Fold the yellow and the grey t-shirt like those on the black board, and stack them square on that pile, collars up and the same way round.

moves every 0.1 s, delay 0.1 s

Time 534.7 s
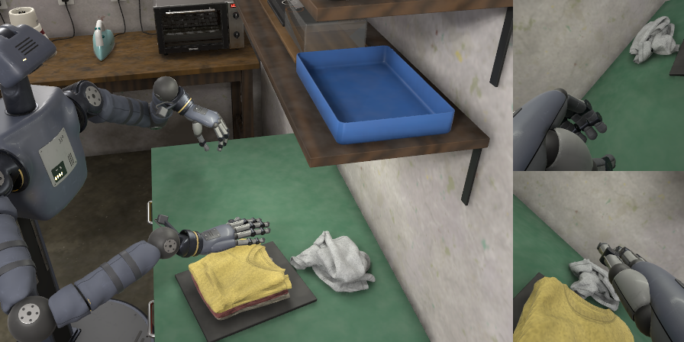C534 R477738504542588522578453540030t556604574i527643597m504653602r482645597l461620589e377715432 L458714596517598496404518521027t515474625i521432625m504433625r488432622l473430609e402722661

R498516505
R499516504l499503496
R499516504e499506503
R498516503
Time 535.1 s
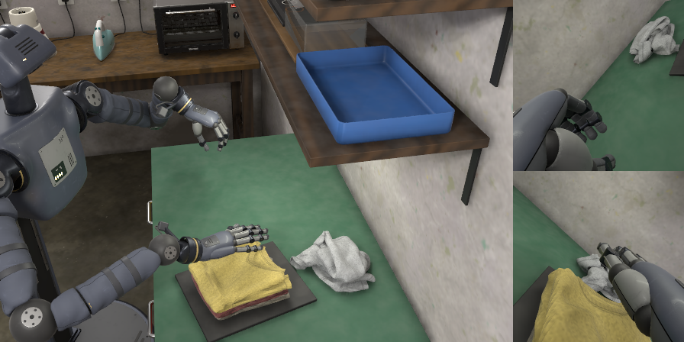C534 R476745506542588522578453540030t556604574i527643597m504653602r482645597l461618591e375720434 L458714596517598496404518521027t515474625i521432625m504433625r488432622l473430609e402722661

R499516502
R499517501
R499516501
R500516501
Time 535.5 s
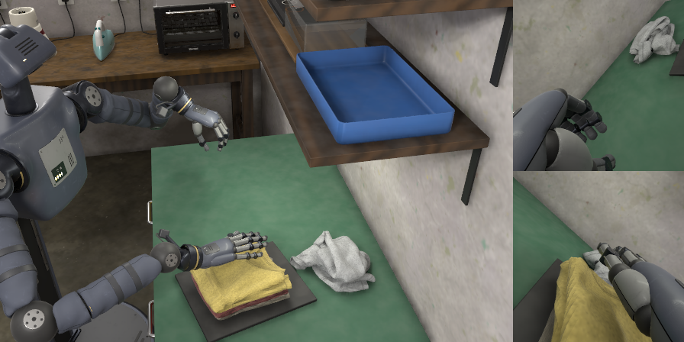C534 R476752507542588522578453540030t556604574i527643597m504653602r482645597l461619590e375723436 L458714596517598496404518521027t515474625i521432625m504433625r488432622l473430609e402722661

R500517500
R499517500
R500516500
R500515500
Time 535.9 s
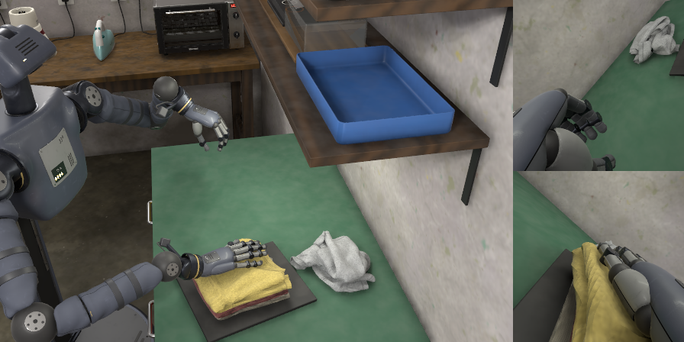C534 R475760507542588522578453540030t556604574i527643597m504653602r482645597l461619590e373726437 L458714596517598496404518521027t515474625i521432625m504433625r488432622l473430609e402722661

R500514500
R500510500l499503496
R499510499l500502498
Rl499504494
